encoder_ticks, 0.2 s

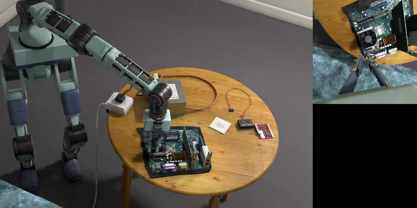R joints -19 75 31 38 -31 73 -125, 637 332 118, 0 -1 -100, 28 96 -1, 17. Torso joints 374. Camera 1751 -197 1548, -65 30 -70, 35 93 8
1828,2898,2398,2478,1692,2879,622,17,374

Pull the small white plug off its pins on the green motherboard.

1825,2902,2399,2481,1682,2867,584,17,374
